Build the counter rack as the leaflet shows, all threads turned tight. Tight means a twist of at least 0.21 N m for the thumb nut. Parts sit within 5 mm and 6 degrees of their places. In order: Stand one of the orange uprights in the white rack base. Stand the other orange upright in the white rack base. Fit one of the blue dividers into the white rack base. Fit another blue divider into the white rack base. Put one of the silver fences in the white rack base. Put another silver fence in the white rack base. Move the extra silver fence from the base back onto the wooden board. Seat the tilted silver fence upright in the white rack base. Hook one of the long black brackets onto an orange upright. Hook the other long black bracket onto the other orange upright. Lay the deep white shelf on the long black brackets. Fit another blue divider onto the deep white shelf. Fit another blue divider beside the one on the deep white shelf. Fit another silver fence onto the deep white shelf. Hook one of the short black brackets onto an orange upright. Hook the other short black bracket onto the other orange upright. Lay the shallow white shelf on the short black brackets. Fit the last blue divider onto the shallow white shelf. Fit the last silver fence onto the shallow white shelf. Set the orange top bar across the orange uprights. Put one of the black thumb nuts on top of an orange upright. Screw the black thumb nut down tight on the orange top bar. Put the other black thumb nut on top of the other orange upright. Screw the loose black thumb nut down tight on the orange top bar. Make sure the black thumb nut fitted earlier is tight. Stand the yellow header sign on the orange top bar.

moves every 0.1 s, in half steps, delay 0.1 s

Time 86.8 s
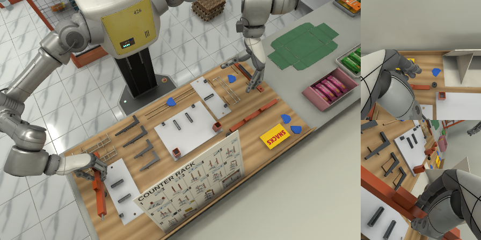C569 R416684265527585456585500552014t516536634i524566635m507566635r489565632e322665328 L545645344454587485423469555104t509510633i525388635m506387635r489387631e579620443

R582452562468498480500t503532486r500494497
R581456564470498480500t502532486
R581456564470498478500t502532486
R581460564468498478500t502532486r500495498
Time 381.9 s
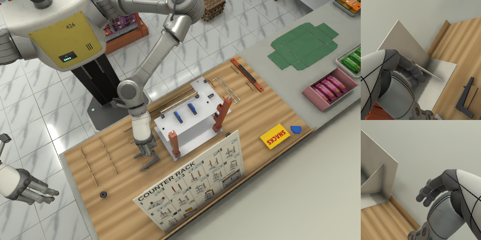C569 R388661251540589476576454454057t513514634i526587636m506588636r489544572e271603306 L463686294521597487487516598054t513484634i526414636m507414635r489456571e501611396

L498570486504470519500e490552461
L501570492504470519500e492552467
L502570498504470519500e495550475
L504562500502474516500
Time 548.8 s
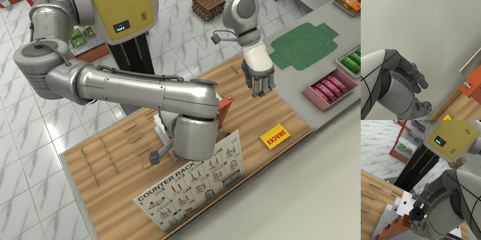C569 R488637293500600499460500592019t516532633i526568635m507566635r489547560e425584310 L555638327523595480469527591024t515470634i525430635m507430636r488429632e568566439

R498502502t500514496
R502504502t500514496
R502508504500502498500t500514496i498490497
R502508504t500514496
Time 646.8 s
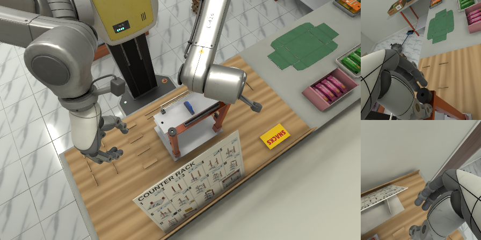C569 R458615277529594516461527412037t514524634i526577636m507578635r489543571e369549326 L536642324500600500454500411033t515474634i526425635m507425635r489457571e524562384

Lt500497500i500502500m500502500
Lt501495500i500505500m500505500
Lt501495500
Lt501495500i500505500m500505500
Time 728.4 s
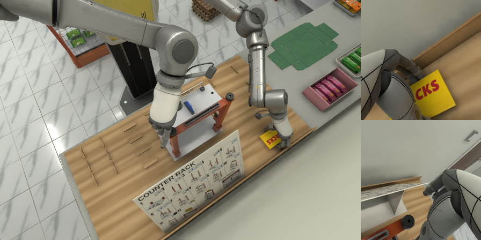C569 R488633294500600500463500407074t509490633i516612634m506547580r489544571e414549327 L603724311501600499442502582073t511496633i526407636m507407635r489456571e569649417

L498502502t501476499i499510500m500510499r500500497
Lt501477498r500500497
Lt501477498r500500497
Lt501477498r500500497
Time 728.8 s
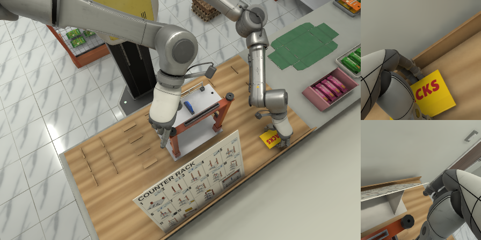C569 R488632294500600500463500407074t509490633i516612634m506547580r489544571e414549327 L603724311501600499442501582069t511494634i525409636m507408635r489456567e569649417

Lt501477498r500500497
Lt501477498r500499497
R500486502500498500500t501506501i500497501 L496490502498500498500t501477498r500499497
R504462504500496500500t501509501i500493501 L494472503495504493500t501477498
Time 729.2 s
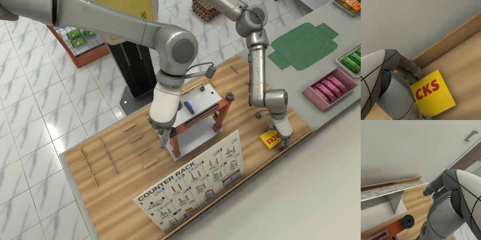C569 R488632294500600500463500407074t509490633i516612634m506547580r489544571e414549327 L603724311501600499442501582069t511494634i525409636m507408635r489456564e569649417

R520446516502492498500t502511501i500490501 L487456511489508487500t501478498m500510498r500499498
R544446535506484497500t502510500i500490500 L475450521484512480500t501479498
R569456550507478495500t502510500i500490500e536496518 L462452530481514476500t501479498r499499499
R582468558509474495500t502509500i500490500e548500520 L456460535479516473500t500479498
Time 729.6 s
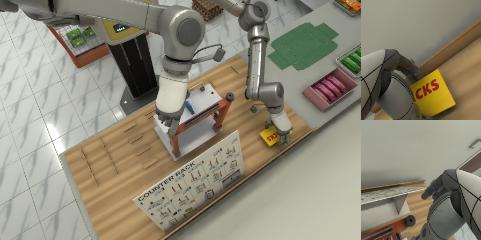C569 R495622298502600503472503404054t511504634i516600636m506547580r489544571e414546330 L600715314512599490449515585069t512493634i525409636m507407635r489454561e573648425

R586478558509474495500t502510500i500489500e554508518 L452464537479516473500t500479498
R588490558509474495500t502510500i500489500 L447466538479516473500t500479498r500499500
R586502558509474495500t502509500i500489500 L445468540479518471500t500479498
R584512560509476493500t502509500i500489500 L445468542477518471500t500479498
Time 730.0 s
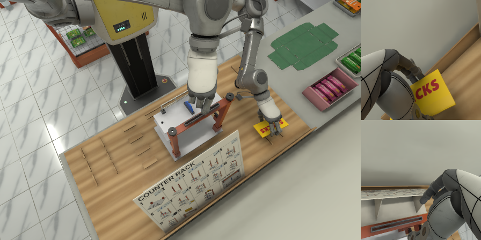C569 R512619309503600509488509401037t513514634i516588636m506547580r489544571e424547334 L592708320527593475461534586069t512493634i525409636m507407635r488454560e575654441

R582526558509476493500t501508500i500489500e563532509 L447470542477516473500t500479499
R582538556509474493500t501507500i500494500e563538509 L445474540479516473500t500479499e487534559
R578548553509474493500t501508500i500494500 L445476540479518471500t500479499i500510499e486532555
R575556551507474493500t500502499i500494499m500500499 L447476540479518471500t500478498
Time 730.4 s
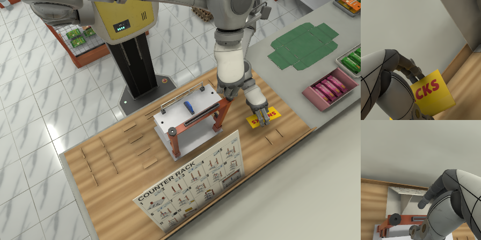C569 R531624322504599516507515401021t514524634i517575636m507547580r489544571e437553337 L582702328541581457480553582069t511493634i525409636m507407635r489453560e574661456

R571562548507476493500t501512497i502482496m500500497r500500498 L447476542479516471500t500478498
R567568546509476493500t500501500i499499500m500500501r500500501 L447476542479516471500t500478499
R563572545509474493500t500502500i500499500m500500501r500500501 L447476540477518471500t500478499m499510499e478528552
R557578545509474493500t499497502i498508502 L447476540477518471500t500478499e482518548
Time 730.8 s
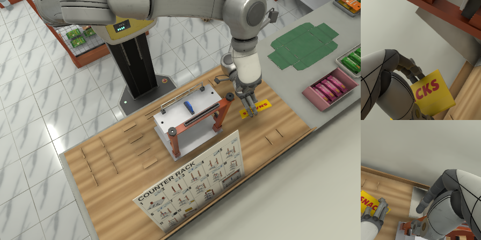C569 R549639334503597523528522406008t516532633i517566634m507547580r489544570e449564338 L570695337551561439505569573069t511493634i526409635m507408635r489453560e570668468

R549580544509476493500 L449478540479516471500t500478499e485512543
R539582543509478493500 L449480540479516471500t500478498e490504537
R526580537507480495500i500502500 L449482538479516473500t500478498
R511572527505482494500e519548494 L454486533483516476500t500478498
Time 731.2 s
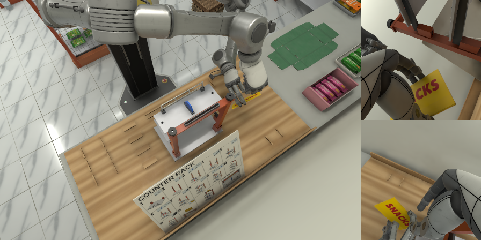C569 R559653342502596529543526413013t515530635i516570636m507547580r489544571e458577338 L561690344553542426525575561069t511493634i526409635m507407635r489453560e566670478

R500558518505488494500e513536493 L461488528486512480500t500479498
R496542514 L467492524491508489500t500479498
R497524510500498498500 L476494517t500479498
R495510506 L489494509498502498500t500479498
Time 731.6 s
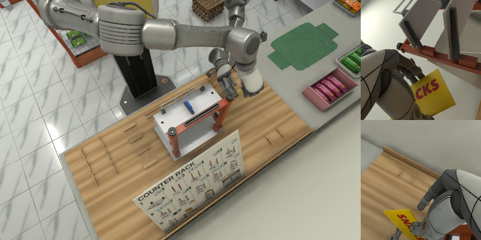C569 R561667347502595532551527418013t515530635i516571635m507547580r489544571e460584337 L553688351551527418540576550069t511493634i526409635m507407635r489453560e566669482

Lt500479498
Lt500479498
Lt500479499
Lt500479499
R498500502 Lt500479499
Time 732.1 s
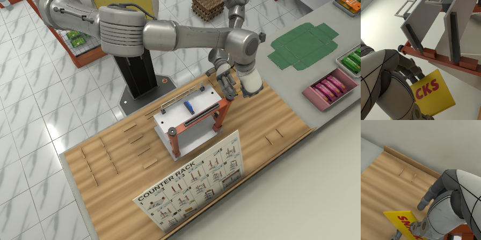C569 R560668347502595532551527418013t515530635i516571635m507547580r489544571e461585337 L552687351551526418541577550069t511493634i526409635m507407635r489453560e566668483

R495516506502502500500 Lt500478498
R495532511504502500500 Lt500478498
R494536513504502500500 Lt500478498
R497530512 Lt500479498
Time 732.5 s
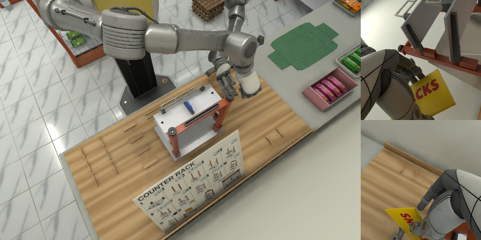C569 R560672349502594534551528418013t515530635i516571635m507547580r489544571e461587337 L552687351551526418541577550069t511493634i526409635m507407635r489453560e566668483

R497516508 Lt500479498
Lt500479498
Lt500479499
Lt500479499
Lt500479499
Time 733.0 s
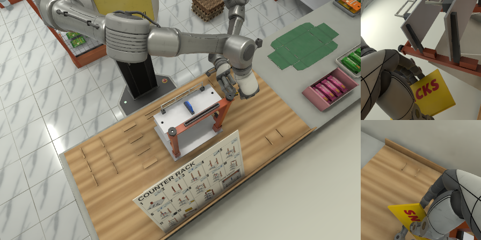C569 R560675350502594534550529418013t515530635i516571635m507547580r489544571e462590337 L552687351551526418541577550069t511493634i526409635m507407635r489453560e566668483

Lt500478498
Rt501505500i500497500 Lt500478498
Rt501507500i500495500 Lt500478498
Ri500495500 Lt500479498
Rt501506500i500495500 Lt500479498
Rt501505500i501495500 Lt500479498
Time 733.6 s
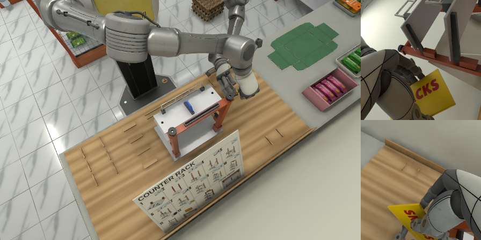C569 R560675350502594534550529418005t516536635i517567636m507547580r489544571e462590337 L552687351551526418541577549069t511493634i526409635m507407635r489453560e566668483

Rt501505500i501495500 Lt500479499i498510500
Rt501505500i501494500 Lt500479499
Rt501505500i500495500 Lt500479499
Rt501505500i500494500 Lt500479498
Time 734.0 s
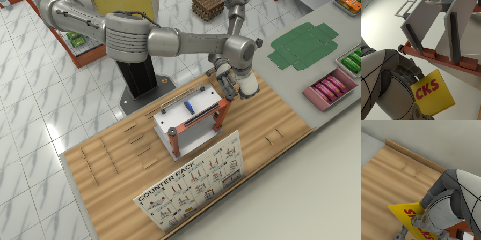C569 R560675350502594534550529418000t517541635i518561636m507547580r489544571e462590337 L552687351551526418541577550069t511493634i525409636m507407635r489453560e566668483

Rt501505498i501495498 Lt500478498
Rt501512495i502488495m500500497r500500498 Lt500478498
Rt502520492i503482492r500500497 Lt500478498i500510499
Rt502521491i503481491m500500496r500500497 Lt500479498
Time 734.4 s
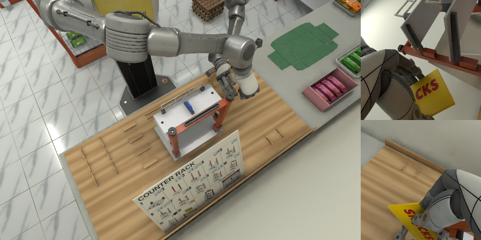C569 R560675350502594534550529418000t517543635i518559636m507547579r489544571e462589337 L552687351551526418541577549069t512493634i525408636m507407636r489453560e566668483

Rt502521492m500500497r500500497 Lt500479498
Rt502520492i504481492m500500497r500500497 Lt500479498
Rt502520492m500500497r500500497 Lt500479499
Rt502520492m500500497r500500497 Lt500479499
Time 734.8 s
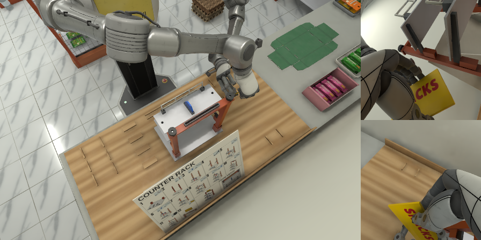C569 R560676350502594534550529418000t517544634i518558635m507547575r489544567e462590337 L552687351551526418541577550069t512493634i526409635m507407636r489453560e566668483

Rt502520492m500500497r500501497 Lt500489500i499505500m500505499
Rt502520492m500500497r500501497 Lt500499500i500499500m500500501
Rt502520492m500500497r500501497 Lt500501500m500499500
Rt502520492m500500497 Li500499500
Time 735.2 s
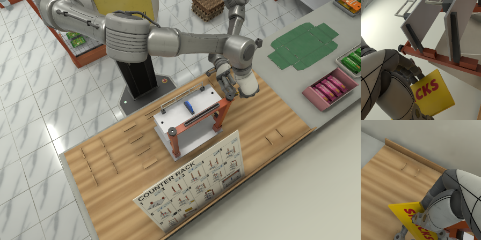C569 R560675350502594534550529418000t517544634i518558635m507547571r489545563e462590337 L552687351551526418541577550070t511494634i526408635m507407636r489453560e566668483

Rt502520492m500501497r500501498 Lm500499500
Rt502520492 Lt500501500i500499500m500499500
Rt502520492r500501499 Lt499504500i500495500m500495500
Rt501520492 Lt499505500i500494500r500502505
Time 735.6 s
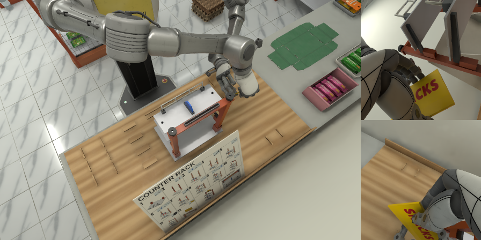C569 R560675350502594534550529418000t517544634i518558635m507548568r489546561e462590337 L552687351551526418541577550073t511495634i526407635m507405636r489453560e566668483

Rt501520492 Lt500502500r500501505
Rt501520492 Lr500501506
Rt501520492 Lr500501505
Rt501520492 Lr500501505
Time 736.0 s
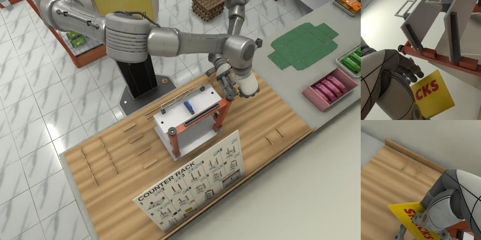C569 R560675350502594534550529418000t517544634i518558635m507549568r489546560e462590337 L552687351551526418541577550082t511499634i526401635m507401636r489455566e566668483

Rt501520492 Lr501502504
Rt501520492
Rt501520492
Rt501520492 L490494513502498500500
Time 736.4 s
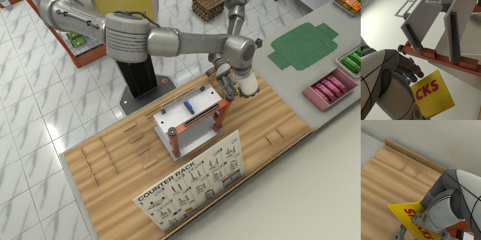C569 R560675350502594534550529418000t517544634i518558635m507549568r489546560e462590337 L552687351551526418541577550081t511498634i526401635m507401636r489457571e566668483

Rt501520492 L478488534504496502500
Rt501520492 L469484561509492505500
Rt501520492 L466482583515486508500e484484567
Rt501520492 L469484597519482508500
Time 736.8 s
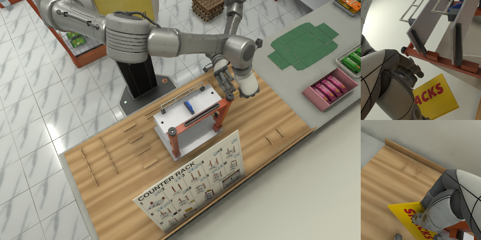C569 R560676350502594534550529418000t517544634i518558635m507549568r489546560e462590337 L550686356552529419539576552081t511498634i526401635m507401636r490457571e565668489

Rt501520492 L474486604519482510500
R496486500t501520492 L478488606519480510500e487454575
R496464500t501520492 L484490609521480510500
R496438500t501520492e495468507 L508490591521478510500
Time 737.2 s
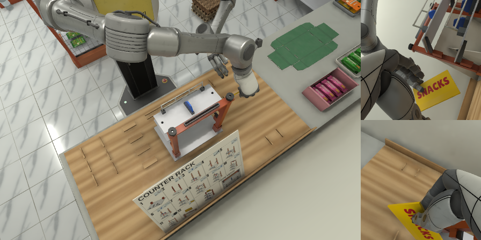C569 R560675350502594534550529418000t517544634i518558635m507549568r489546560e462589337 L544684380559545433525569568081t511498634i526401635m507401636r490457571e561660506

R496418500t501520492e493458511 L543488563521478510500
R494408495498500502500t501520492e489456511 L574488521521478510500
R489410491496500504500t501520492e487458509 L590488472521478510500
R480412486491498507500t501520492e487456511 L593488440523478511500
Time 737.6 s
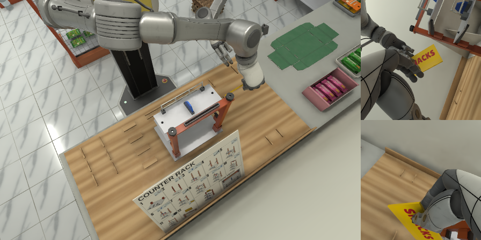C569 R560659350502594534550528418000t517544634i518558635m507549568r489546560e459580338 L552682394563560450508558581081t511498634i526401635m507401636r490457571e563644513

R468412482487496511500t501520492e486450517 L591488428523480509500
R458412481482496514500t501520492e485446522 L587488425521480508500
R450410478478496518500t501520492e485444526 L587488425519478510500
R447412472474496519500t501519492 L587488427519480510500
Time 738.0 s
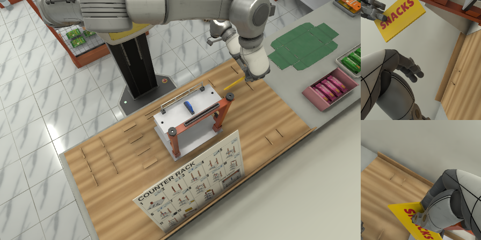C569 R554641346495597525550524417000t517544634i518558635m507549568r489546560e455569340 L572682381563572471492544590081t511498634i526401635m507401636r490457571e572643499

R444412463474496519500t501519492 L590490432519480510500
R443422453473496521500t501519492 L585492445517482508500
R440432445473496521500t501519492 L575494462515484508500e519484444
R437450436473496521500t501519492 L563496481509488505500
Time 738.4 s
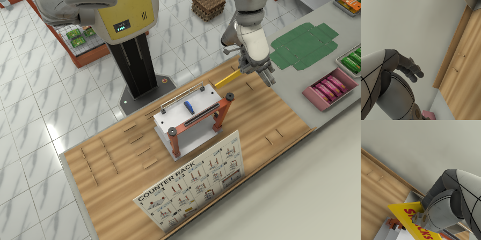C569 R544625339483598509550516415000t517544634i518558635m507549568r489546560e449557344 L588681370560579489478530593081t511498634i526401635m507401636r490457571e578643482

R431468432474494519500t501519492e472476495 L545496497
R430490430474496519500t501519492e471482489 L528496505500498500500
R431508434476496519500t501519492e476490485 L511496505
R442528447478496518500t501519492
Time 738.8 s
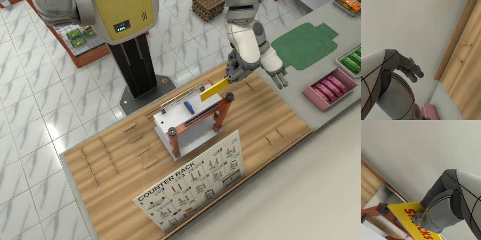C569 R529616322468594487551506414000t517544634i518558635m507549568r489546560e442551343 L600682367558581498471523593081t511498634i526401635m507401636r490457571e579639479

R460542463482498514500t501519492
R478544481487498509500t501519492
R491536495493498505500t501519492
R496522502t501519492i504480491
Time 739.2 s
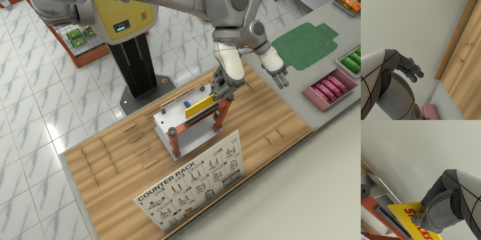C569 R520624313459588475553500415000t517544634i518558635m507549568r489546560e440552340 L601682367558581498470523593081t511498634i526401635m507401636r490457571e579639479

R496510502t501519492
Rt501519492
Rt501520492
Rt501520492
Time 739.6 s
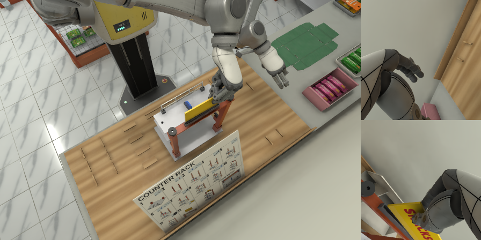C569 R520627313459587474553500415000t517544634i518558635m507548568r489546560e441553340 L601682367558581498470524593081t511498634i526401635m507401636r490457571e579639479

R498500502496498502500t501520492
R497504506492496503500t501520492
R497508508490494503500t501520492
R498508504t500520492
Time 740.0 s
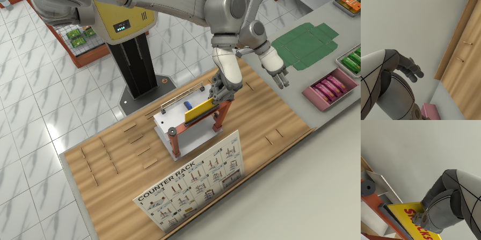C569 R520628313458586471554498416000t517544634i518558635m507548568r489546560e442553340 L601682367558581498470524593081t511498634i526401635m507401636r490457571e579639479

R498510502t500520492
R498510500t500520492
R496508500t500520492
R496508502t500520492
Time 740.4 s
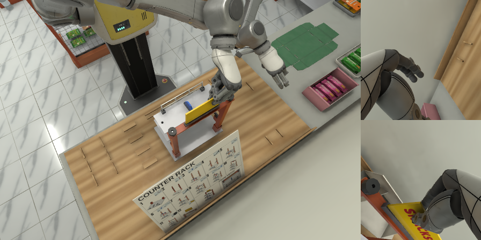C569 R520630313458585468556496417000t517544634i518558635m507548568r489546560e443554340 L601682367558581498470524593081t511498634i526401635m507401636r490457571e579639479

R496508502t500520492e509504505
R496508502t500520492e509504505
R498506500t500520492
R498504498t500520492
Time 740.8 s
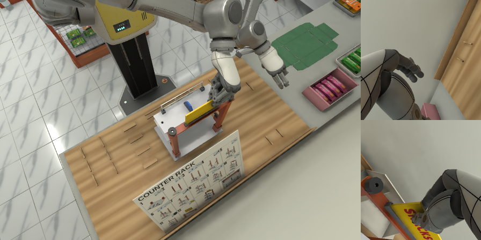C569 R520632314458585468556496417000t517544634i518558635m507548568r489546560e443554341 L601682367558581498470524593081t511498634i526401635m507401636r490457571e579639479

R498500498t500520492
R498498498t500520492
R498500498t500520492
Rt500520492
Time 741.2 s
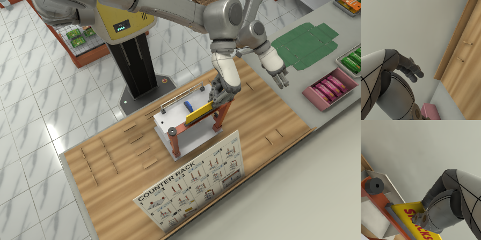C569 R520633313458585468556496417000t517544634i518558635m507548568r489546560e444555341 L601682367558581498470524593081t511498634i526401635m507401636r490457571e579639479

Rt500519493
Rt500519492
Rt500520492
Rt500514495i503486494
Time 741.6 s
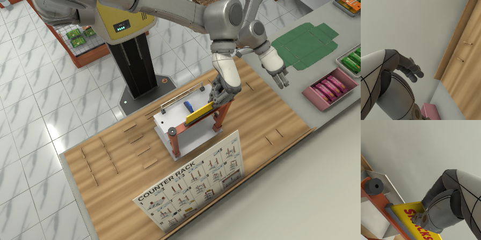C569 R520633313458585468556496417000t517544634i518558635m507548568r489546560e444555341 L601682367558581498470524593081t511498634i526401635m507401636r490457571e579639479

Rt500504499i501496499
Rt500499500i499500500
Ri499500500
Rt500499500i500500499
